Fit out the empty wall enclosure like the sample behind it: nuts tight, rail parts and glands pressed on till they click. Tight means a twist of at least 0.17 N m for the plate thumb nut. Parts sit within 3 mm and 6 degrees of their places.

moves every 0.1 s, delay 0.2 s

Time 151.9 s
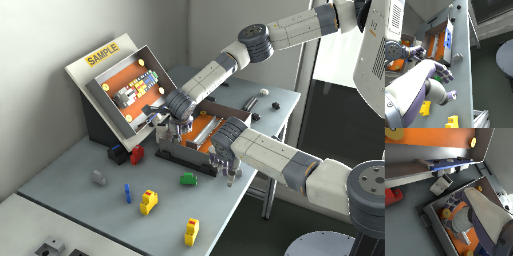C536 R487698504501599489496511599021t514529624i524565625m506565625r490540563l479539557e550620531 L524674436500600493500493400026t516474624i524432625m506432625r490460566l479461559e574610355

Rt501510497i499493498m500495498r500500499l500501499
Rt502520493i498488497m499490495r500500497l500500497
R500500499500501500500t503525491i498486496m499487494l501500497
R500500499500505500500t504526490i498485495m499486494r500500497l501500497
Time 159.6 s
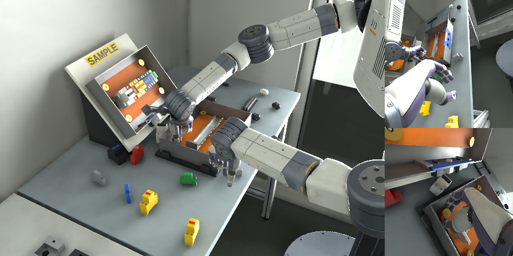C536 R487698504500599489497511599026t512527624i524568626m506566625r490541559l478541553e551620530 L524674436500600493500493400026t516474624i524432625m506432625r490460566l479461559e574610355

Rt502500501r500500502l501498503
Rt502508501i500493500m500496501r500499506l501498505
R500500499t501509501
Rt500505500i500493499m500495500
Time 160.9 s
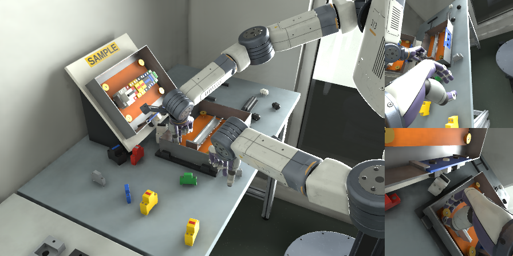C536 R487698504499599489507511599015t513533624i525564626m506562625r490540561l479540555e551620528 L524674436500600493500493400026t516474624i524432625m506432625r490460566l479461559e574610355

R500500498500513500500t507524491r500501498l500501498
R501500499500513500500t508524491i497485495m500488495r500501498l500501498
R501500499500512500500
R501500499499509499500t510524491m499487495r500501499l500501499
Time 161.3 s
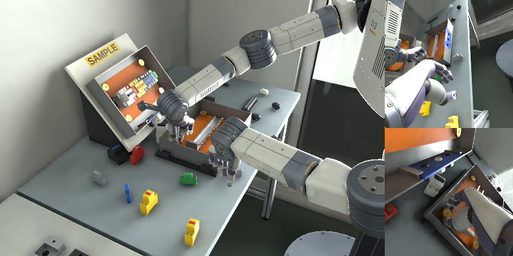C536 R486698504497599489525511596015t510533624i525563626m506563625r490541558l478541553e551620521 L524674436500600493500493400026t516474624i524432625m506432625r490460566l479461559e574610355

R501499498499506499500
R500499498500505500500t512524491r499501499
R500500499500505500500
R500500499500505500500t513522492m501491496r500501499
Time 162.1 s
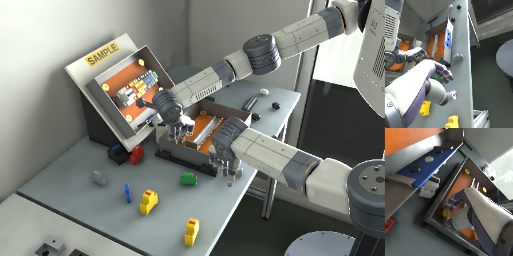C536 R486698504496599490541511590013t510534624i526563626m506562625r490543556l478542551e552619509 L524674436500600493500493400026t516474624i524432625m506432625r490460566l479461559e574610355

hold
Rt515521492
hold
Rt515521492
Rt512519493i496486495m500492497
R499500500499495500500t506509498i498494499m500496499
R499499501499488500500t500499500i500501500m500501500
R500496502499485500500t500497500i500502500m500502500
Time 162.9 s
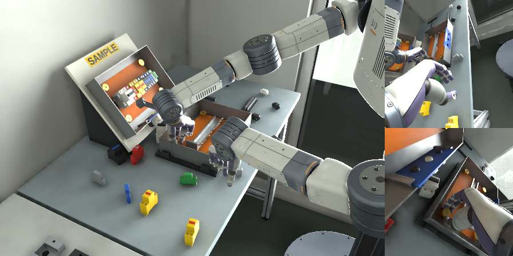C536 R486698504496599490540511591014t511534624i526563626m506562625r490543556l478542551e551620512 L524674436500600493500493400026t516474624i524432625m506432625r490460566l479461559e574610355

R500492502500487500500t500496500i500504500m500504500e496495529
R500488501500489500500t502494500i499504499m500505499r500498502l500499501
R500488500500489500500t503495500i499502499m500503500r500498506l501498505
R500481501500487500500i498500499m500501500r500499505l500499504
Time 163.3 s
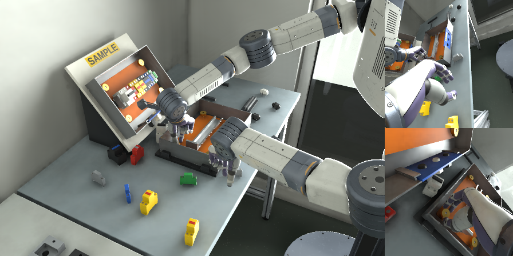C536 R486696504497599489524511596020t511531624i526566626m506565625r490543556l478542551e550620522 L524674436500600493500493400026t516474624i524432625m506432625r490460566l479461559e574610355

R499470501500484500500i499499500r500500503l501498504
R500471501500482500500t501500500r500500502l501498503
R500480500500481500500r500500502l501499503
R500487500500481499500r500500502
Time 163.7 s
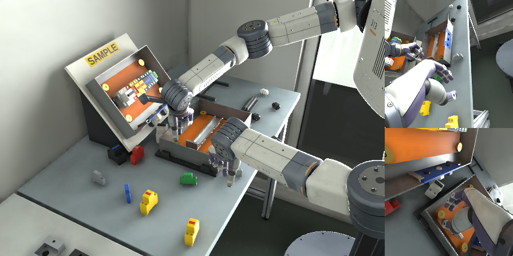C536 R486688504499599489505511599027t514526624i524568625m506568625r490541561l478540556e549615532 L524674435500600493500493400026t516474624i524432625m506432625r490460566l479461559e574610355

R499488499500481499500r500500502e500488517
R499488500500481500500r500500502l500500501
R500489500499481500500r500500502
R500492500499487500500
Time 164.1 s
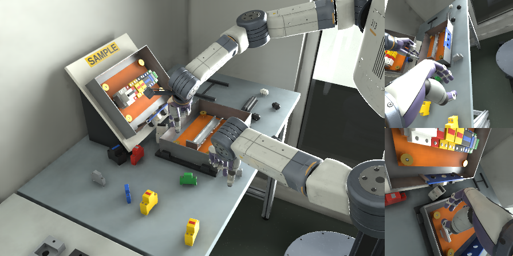C536 R486681504503599490477511597027t514526624i524568625m506568625r490541564l479539559e549611541 L524674436500600493500493400026t516474624i524432625m506432625r490460566l479461559e574610355

R500496500500494500500
R500499500
hold
Rt501497500i500503500m500503500
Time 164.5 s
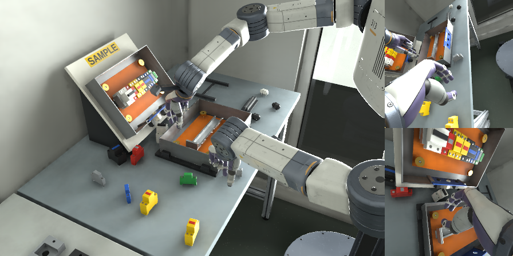C536 R487677504505599490459511591027t514526624i524568625m506568625r490541566l479539559e549608546 L524674436500600493500493400026t516474624i524432625m506432625r490460566l479461559e574610355

R503501503500495500500t501485500i500515500m500515500
R506502505501487500500t500473500i500526500m500526500
R508503507501482501500t500470500i499530500m500532500
R508503508501481501500t500479499i499520499m500523500
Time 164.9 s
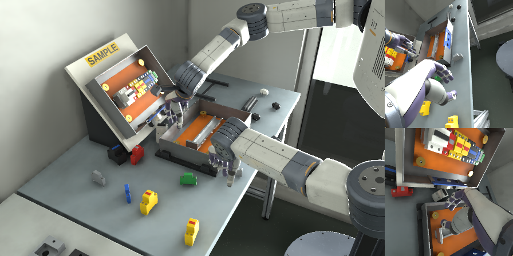C536 R487677505505599491454511588046t515517624i524578626m506578625r490541566l479539559e550608549 L524674435500600493500493400026t516474624i524432625m506432625r490460566l479461559e574610355

R508504508501481501500t500487498i499509498e507494523
R508504507501481501500i500504499
R508503507501481501500
R509503507501481501500
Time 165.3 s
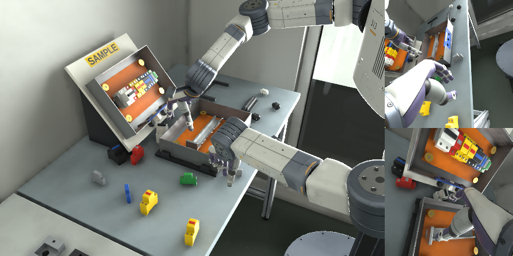C536 R490679508506600494434509575096t515491624i523601626m506605626r490541566l479539559e553607557 L524674436500600493500493400026t516474624i524432625m506432625r490460566l479461559e574610355

R509503508501481502500
R509503508500481502500
R509504508500481501500
R508504507501481501500e511494519
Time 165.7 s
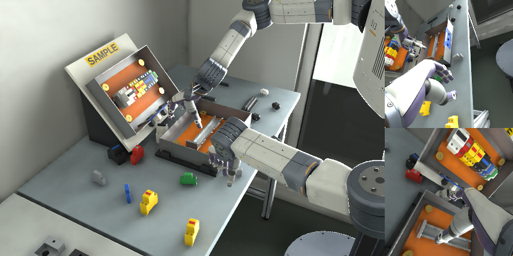C536 R494680511505600497416506553096t515488623i523604625m506606626r490541566l479539559e557605566 L524674436500600493500493400026t516474624i524432625m506432625r490460566l479461559e574610355

R508503507501481502500e512492520
R508503507500481502500
R509503508500481502500
R509503508500481501500
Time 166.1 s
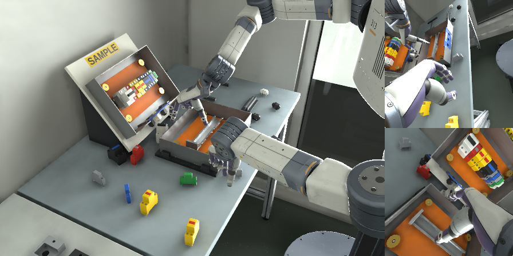C536 R498682514503600500403503524096t515488623i523604625m506606626r490541566l479539559e563603576 L524674436500600493500493400026t516474624i524432625m506432625r490460566l479461559e574610355

R509503508500481501500
R508503508499481502500
R508503508499481502500
R508503508499481501500
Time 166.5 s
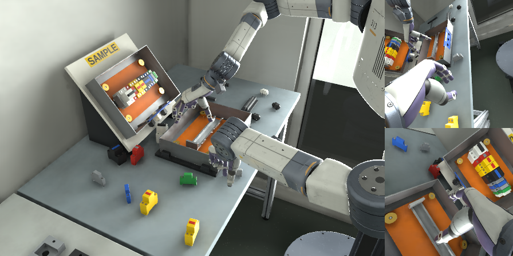C536 R502683518501600501400501497096t515488623i523604625m506606626r490541566l479539559e569602584 L524674436500600493500493400026t516474624i524432625m506432625r490460566l479461559e574610355

R506502505500487501500e507493508
R503501503500494501500
R500500500
hold
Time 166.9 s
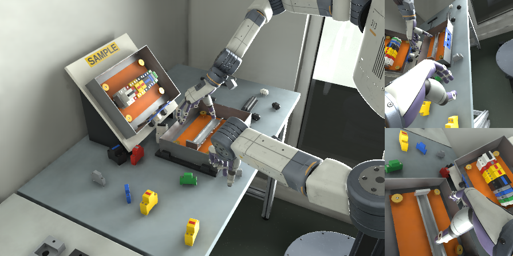C536 R504684520499600500403499475096t515488623i523604625m506606626r490541566l479539559e573600587 L524674436500600493500493400026t516474624i524432625m506432625r490460566l479461559e574610355

hold
R504502503499493500500
R507503506499485501500
R508503509499481502500
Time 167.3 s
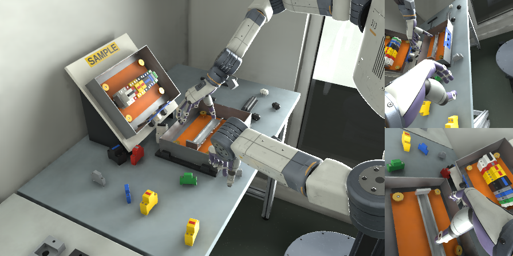C536 R504684520499600500404499474096t515488623i523604625m506606626r490541566l479539559e573600587 L524674436500600493500493400026t516474624i524432625m506432625r490460566l479461559e574610355

R509503509499480502500
R509503508499481501500
R508503507499481501500
R507503506499484501500e496482498
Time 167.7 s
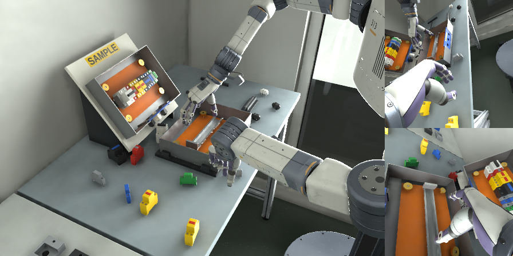C536 R508685523497600498413496451096t515488623i523604625m506606626r490541566l479539559e576596591 L524674436500600493500493400026t516474624i524432625m506432625r490460566l479461559e574610355

R505502505500488500500e495485497
R505502505500490500500e495489497
R504502504500490501500e501499501
R505503504499488501500e512519509
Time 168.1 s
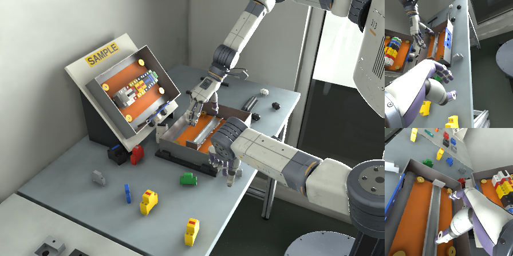C536 R511687526496600496427495432096t515488623i523604625m506606626r490541566l479539559e575589590 L524674436500600493500493400026t516474624i524432625m506432625r490460566l479461559e574610355

R507504505499486500500e520530514
R507503508499484500500e520530512
R508503508498481501500e516524508
R508504508498480501500
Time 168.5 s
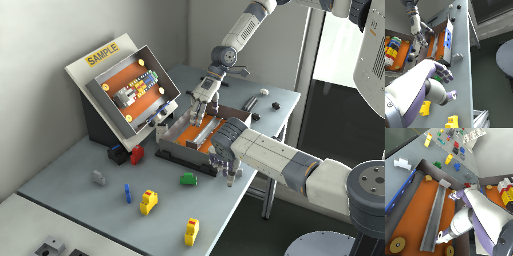C536 R513688527496600495439494421096t515488623i523604625m506606626r490541566l479539559e579595593 L524675435500600493500493400026t516474624i524432625m506432625r490460566l479461559e574610355

R508505507498481501500
R507506507498481501500
R507506507498480501500
R507506507498480500500
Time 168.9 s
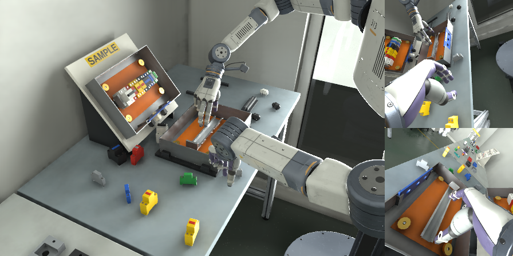C536 R516689531497600492463491408096t515488623i523604625m506606626r490541566l479539559e584603595 L524674436500600493500493400026t516474624i524432625m506432625r490460566l479461559e574610355

R506507506499481500500
R504507504499481500500
R503506504499481500500e487506489
R502507502498483500500e486504488
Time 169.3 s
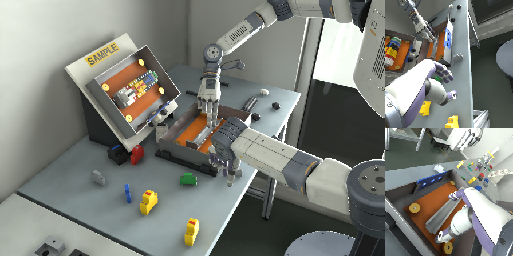C536 R519692534499599488494488401096t515488623i523604625m506606626r490541566l479539559e582609592 L524674436500600493500493400026t516474624i524432625m506432625r490460566l479461559e574610355

R501510501499486500500e486507487
R501510501500490500500
hold
hold
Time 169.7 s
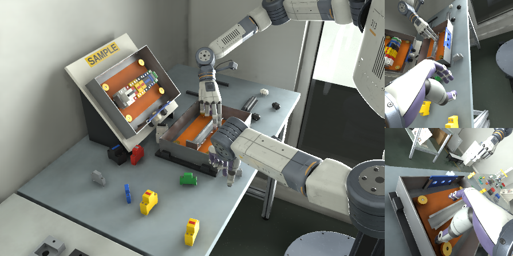C536 R520695534502599486515486402096t515488623i523604625m506606626r490541566l479539559e578611588 L524674436500600493500493400026t516474624i524432625m506432625r490460566l479461559e574610355

hold
hold
hold
R498500500
R493501499
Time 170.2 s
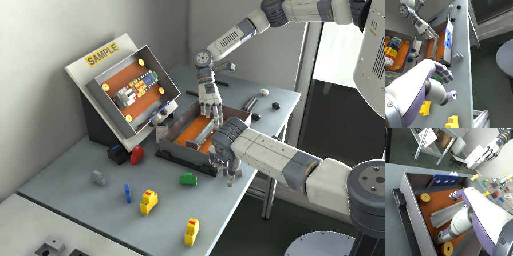C536 R520696535502599486519486403096t515488623i523604625m506606626r490541566l479539559e577612587 L524674436500600493500493400026t516474624i524432625m506432625r490460566l479461559e574610355

R489501497
R489500494
R490500491
R489499492
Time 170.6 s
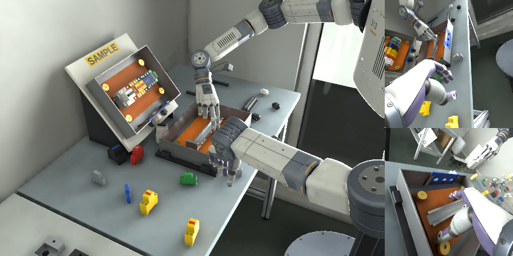C536 R518697534503599486519486403096t518487623i523604625m506606626r490541566l479539559e575613586 L524674436500600493500493400026t516474624i524432625m506432625r490460566l479461559e574610355

R487499495t492503501
R486500500t489501500
R487501505t489498499
R491501509t493496498
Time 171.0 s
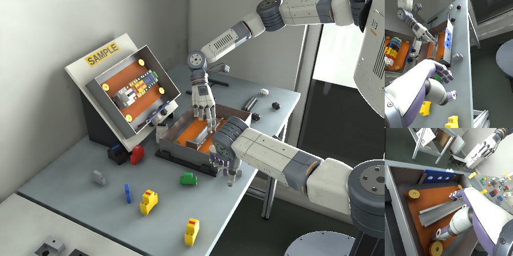C536 R513696531502599486519486403096t516492624i523604625m506606626r490541566l479539559e571614581 L524674435500600493500493400026t516474624i524432625m506432625r490460566l479461559e574610355

R496500513t497496498
R501499512t503498500
R505500511t504497500
R509501508t505497500
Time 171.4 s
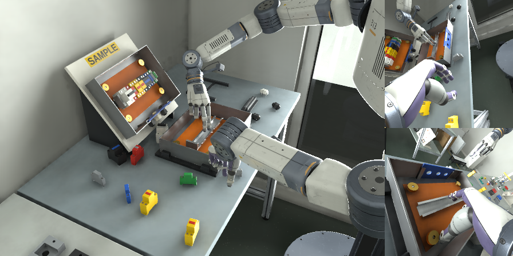C536 R510696536502599486519486403096t508490623i523604625m506606626r490541566l479539559e571615580 L524674436500600493500493400026t516474624i524432625m506432625r490460566l479461559e574610355

R513501506t509497500
R515501501500501499500t513497501
R516501496t516500502e507495509
R513501490t517505503
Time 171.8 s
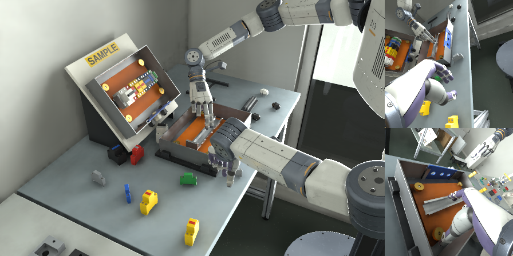C536 R513696538502599487520487403096t504484620i523604625m506606626r490541566l479539559e573614583 L524675435500600493500493400026t516474624i524432625m506432625r490460566l479461559e574610355

R507500486t512510504
R500500486t504509504
R495501488t496503501
R491501492t493500500
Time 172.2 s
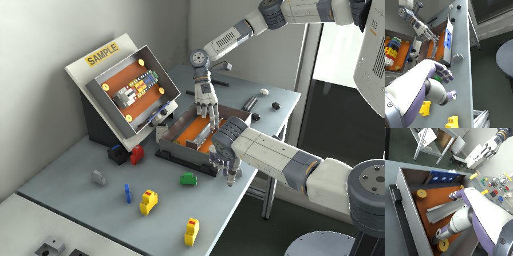C536 R517696534502599487519486403096t523487623i523604625m506606626r490541566l479539559e574613585 L524674436500600493500493400026t516474624i524432625m506432625r490460566l479461559e574610355

R489500496t493498499
R489499501t495498499
R489500505t495497499
R491500510t495494498
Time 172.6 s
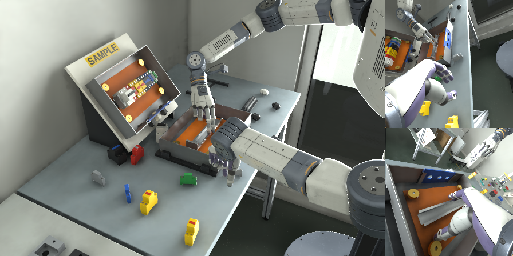C536 R513696531503599486519486403096t518492624i523604625m506606626r490541566l479539559e571614581 L524674436500600493500493400026t516474624i524432625m506432625r490460566l479461559e574610355

R494501513t495492497
R500501514t497490497
R506501513t501491497
R510500511t504492498
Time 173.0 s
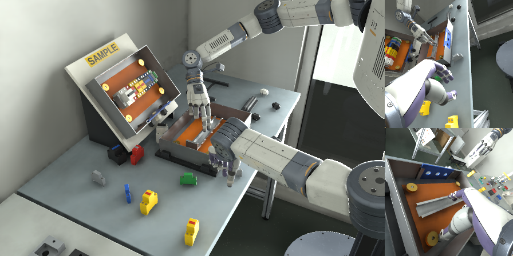C536 R510696535503599486519486403096t509490623i523604625m506606626r490541566l479539559e570615580 L524675435500600493500493400026t516474624i524432625m506432625r490460566l479461559e574610355

R513500506t508493499
R515501500t510497500e507494510
R514501495t511502502
R510501491t510507504
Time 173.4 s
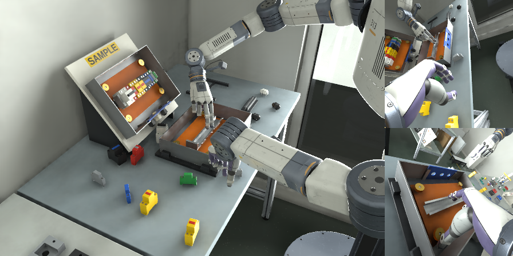C536 R514696538502599486519486403096t509478619i523604625m506606626r490541566l479539559e573613584 L524674436500600493500493400026t516474624i524432625m506432625r490460566l479461559e574610355

R506500487t507509504
R500500486t503511504
R496500487t499510504
R491501492t497506502
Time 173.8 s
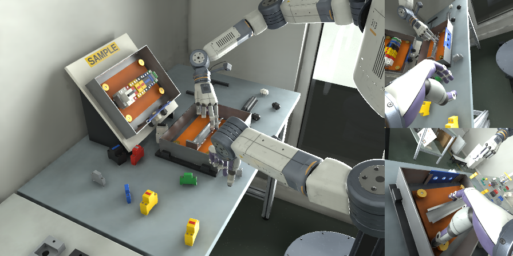C536 R517696534503599487519486403096t521483621i523604625m506606626r490541566l479539559e574613585 L524674436500600493500493400026t516474624i524432625m506432625r490460566l479461559e574610355

R489500496t495503501
R489500501t495499500
R489500505t496497499
R492500509t496495499
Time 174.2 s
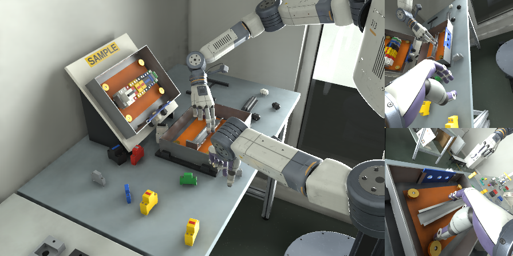C536 R513697531503599486519486403096t518492624i523604625m506606626r490541566l479539559e572614582 L524674436500600493500493400026t516474624i524432625m506432625r490460566l479461559e574610355

R495500512t497493498
R500501514t498490497
R505501513t501489497
R505501510t503489497
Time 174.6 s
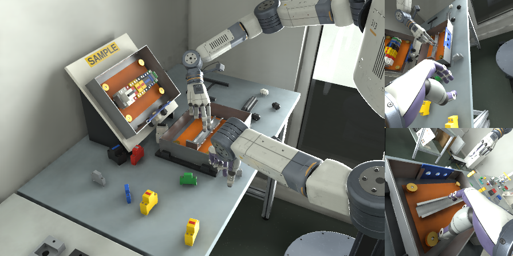C536 R510696534503599486519486403096t512494624i523604625m506606626r490541566l479539559e570615580 L524674435500600493500493400026t516474624i524432625m506432625r490460566l479461559e574610355

Rt507491498
Rt509495499
Rt509498500
Rt508501501
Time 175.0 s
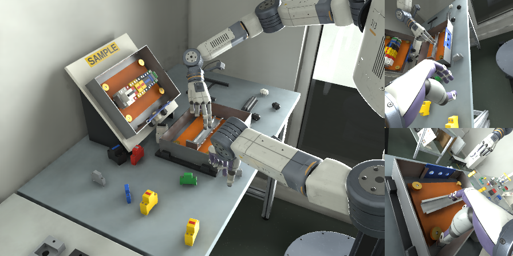C536 R511696537502599486519486403096t511482621i523604625m506606626r490541566l479539559e571615581 L524674436500600493500493400026t516474624i524432625m506432625r490460566l479461559e574610355

R505501501t508503502
R510500502t507504502
R513501501t507506503
R514501497t506507503
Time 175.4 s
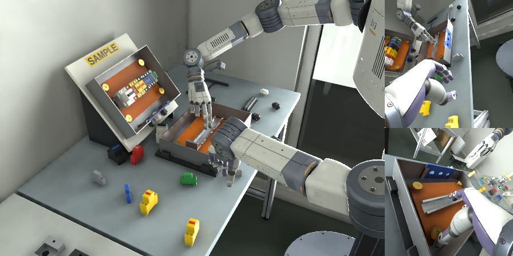C536 R512696538502599487519486403096t514481620i523604625m506606626r490541566l479539559e572614582 L524675436500600493500493400026t516474624i524432625m506432625r490460566l479461559e574610355

R513500493t505509504e504495507
R509500488t502510504
R503500487t499508503
R497500488t497505502
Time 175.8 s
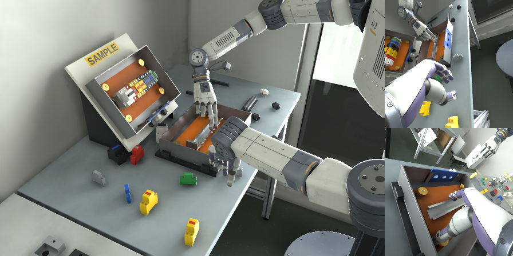C536 R517696536503599486519486403096t521486623i523604625m506606626r490541566l479539559e574613585 L524674436500600493500493400026t516474624i524432625m506432625r490460566l479461559e574610355

R493500491t496499500
R490500494t496496499
R489500497
R489500502t498497499
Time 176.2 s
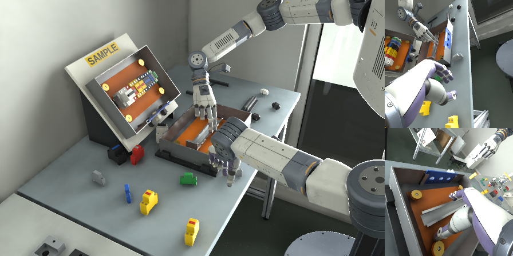C536 R515697532503599486519486403096t518491624i523604625m506606626r490541566l479539559e573613583 L524674436500600493500493400026t516474624i524432625m506432625r490460566l479461559e574610355

R490500507t497496499
R493501512t496494498
R497501514t496491497
R502501515t499490497
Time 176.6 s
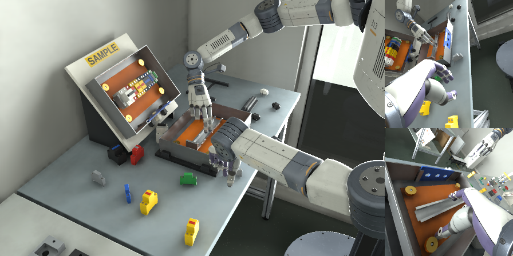C536 R511696533503599486519486403096t515494625i523604625m506606626r490541566l479539559e570615580 L524674435500600493500493400026t516474624i524432625m506432625r490460566l479461559e574610355

R507501513t502490497
R512501509t505491498
R515501504t508494499
R515501499t510499501
